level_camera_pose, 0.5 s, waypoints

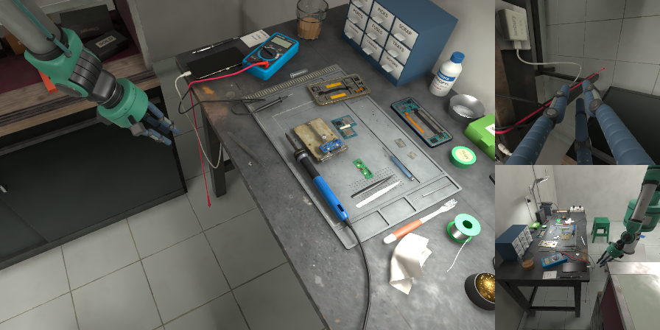R -211 727 628, 44 87 21, -24 34 -91, 28. Camera 1395, 0 81 58, 100 0 0
R447682407544587521476534409028

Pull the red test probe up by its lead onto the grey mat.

R445709412549581533454556431028
